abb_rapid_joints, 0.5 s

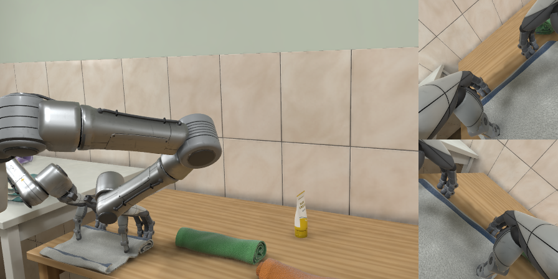R joints 69 47 -111 122 13 -69 115, 531 -101 23, 0 0 -100, 99 10 0, 74, tips 11 5 134, 24 96 135, 6 96 135, -11 96 131. L joints 64 44 -104 122 14 -73 109, 531 81 25, 0 1 -100, -99 11 0, 74, tips 11 -6 134, 25 -95 135, 7 -96 135, -12 -96 131. Torso joints 742. Base. Camera -472 -1025 592, 83 52 -19, 53 -85 -5
T_ROB_R: MoveAbsJ [69.1,46.6,-111.2,122.5,12.7,-69.2,115.3], vmax, fine, tool0;
T_ROB_R: g_MoveTo 74.3;
T_ROB_R: Set_thumb [11.1,5.1,134.1];
T_ROB_R: Set_index [24.4,95.6,135.0];
T_ROB_R: Set_middle [6.5,95.7,135.2];
T_ROB_R: Set_ring [-11.4,96.3,131.2];
T_ROB_L: MoveAbsJ [64.2,44.4,-104.0,121.9,14.2,-73.4,109.3], vmax, fine, tool0;
T_ROB_L: g_MoveTo 73.6;
T_ROB_L: Set_thumb [11.2,-5.6,133.9];
T_ROB_L: Set_index [25.0,-95.1,135.1];
T_ROB_L: Set_middle [6.6,-95.8,135.3];
T_ROB_L: Set_ring [-11.7,-96.1,131.0];
Set_torso [742.0];
Set_base [0.0,0.0,0.0];

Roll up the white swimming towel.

T_ROB_R: g_MoveTo 57.7;
T_ROB_R: Set_thumb [12.7,12.8,134.0];
T_ROB_R: Set_index [24.4,84.9,135.0];
T_ROB_R: Set_middle [6.5,86.0,135.3];
T_ROB_R: Set_ring [-11.4,86.6,131.2];
T_ROB_L: MoveAbsJ [64.1,44.3,-104.0,121.8,14.1,-73.4,109.3], vmax, fine, tool0;
T_ROB_L: g_MoveTo 57.0;
T_ROB_L: Set_thumb [12.8,-13.3,133.9];
T_ROB_L: Set_index [25.0,-84.7,135.1];
T_ROB_L: Set_middle [6.6,-86.1,135.4];
T_ROB_L: Set_ring [-11.6,-86.1,131.0];
Set_base [0.0,-0.1,0.0];
